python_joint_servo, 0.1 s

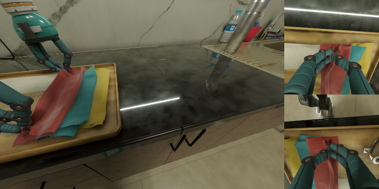R joints 114 -13 -96 61 109 -71 -13, 294 241 891, 2 -6 -100, -25 97 -7, 0, tips 0 -6 145, 12 3 148, -12 1 146. L joints 85 66 -88 88 -80 68 -38, 507 279 898, 2 -9 -100, 25 -96 10, 0, tips 0 7 146, 12 -5 148, -12 -6 148. Torso joints 489. Base. Head 0 42. Camera 192 0 1053, 74 0 -67, 0 -100 0
right.servo_j([1.995, -0.223, -1.671, 1.068, 1.910, -1.246, -0.222])
right.gripper.move(0.000)
right.move_thumb(0.000, -0.006, 0.145)
right.move_index(0.012, 0.003, 0.148)
right.move_middle(-0.012, 0.001, 0.146)
left.servo_j([1.481, 1.146, -1.535, 1.531, -1.399, 1.188, -0.670])
left.gripper.move(0.000)
left.move_thumb(0.000, 0.007, 0.146)
left.move_index(0.012, -0.005, 0.148)
left.move_middle(-0.012, -0.006, 0.148)
torso.move(0.489)
base.move(0.000, 0.000, 0.000)
head.move(-0.001, 0.734)

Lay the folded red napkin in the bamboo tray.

right.servo_j([2.010, -0.228, -1.688, 1.063, 1.931, -1.233, -0.226])
right.move_thumb(0.000, 0.010, 0.136)
right.move_index(0.012, -0.013, 0.140)
right.move_middle(-0.012, -0.011, 0.140)
left.servo_j([1.477, 1.150, -1.536, 1.536, -1.404, 1.182, -0.668])
left.move_thumb(0.000, -0.012, 0.136)
left.move_index(0.012, 0.012, 0.139)
left.move_middle(-0.012, 0.011, 0.140)
